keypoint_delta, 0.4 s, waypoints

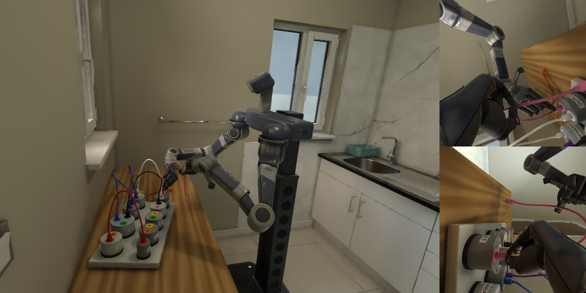R -260 560 1185, -44 61 -65, 72 -19 -67, 0, tips 15 39 124, 17 53 126, 7 44 69, -10 41 61, -21 40 56. L -158 451 1139, -83 47 29, -33 0 -94, 0, tips 18 -40 107, 19 -53 109, 6 -45 63, -10 -43 56, -22 -42 51. Base. Camera 1504, 2 26 97, 100 -6 0

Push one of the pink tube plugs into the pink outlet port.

R498501498488502511513495487t501484500i498518499m500500505r499500503l500499503 L500501500t505474478i506525478m500500500r500500500l501501501 B500500500
